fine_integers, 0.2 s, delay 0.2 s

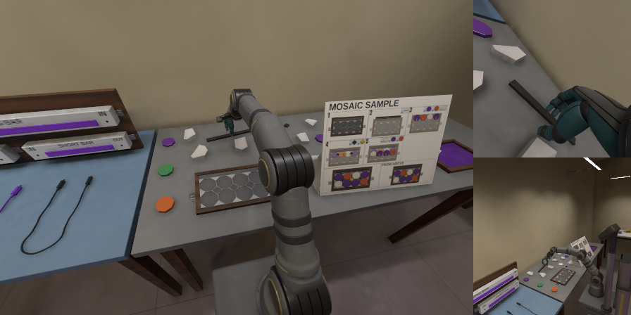R 633 40 909, -1 0 -100, 99 12 -1, 29, tips 12 18 104, 19 60 105, 3 60 105. Base. Head -12 44. Camera 20 142 1344, 70 -15 -69, -21 -98 0
63271,4045,90915,-20842,-23440,94,2905,1202,1833,10444,1856,6001,10533,303,5994,10509,0,0,0,-2106,7662

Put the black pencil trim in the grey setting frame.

67174,3330,89257,-20352,-23894,-69,3173,1258,1739,10447,1753,6145,10518,340,6185,10506,13,-15,4,-2105,7654
